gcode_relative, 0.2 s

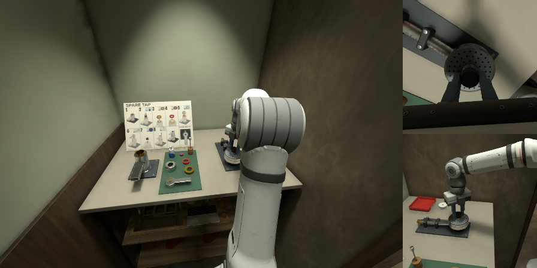R 495 -238 952, -1 1 -100, -91 -40 0, 30. Base. Camera 9 119 1369, 82 -29 -49, -34 -94 0

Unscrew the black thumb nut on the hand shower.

G91 G1 X0.0 Y0.0 Z0.0 A0.3 B-0.4 C16.2 S41.3
